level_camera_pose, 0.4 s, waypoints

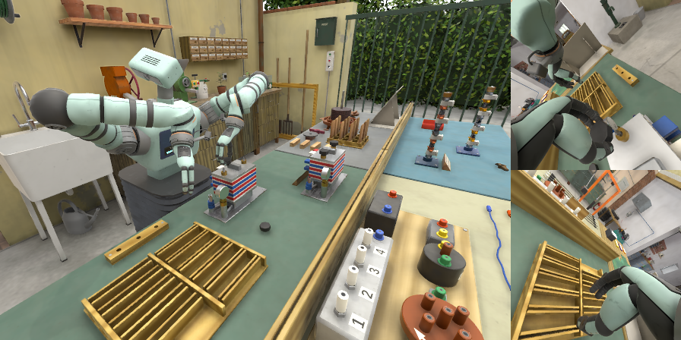R -201 331 584, -12 99 -8, 28 -4 -96, 38, tips 12 14 104, 20 64 105, 5 65 105. L -112 332 772, 1 100 0, 45 -1 89, 28, tips 14 -19 104, 20 -60 105, 5 -60 105. Base. Camera 537, -1 44 90, 100 3 0
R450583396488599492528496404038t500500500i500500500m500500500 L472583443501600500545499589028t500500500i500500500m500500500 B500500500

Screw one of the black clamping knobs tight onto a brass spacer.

Ri500501500m500499500 L468584444501600500547500588013t500483495i499510498m501509497
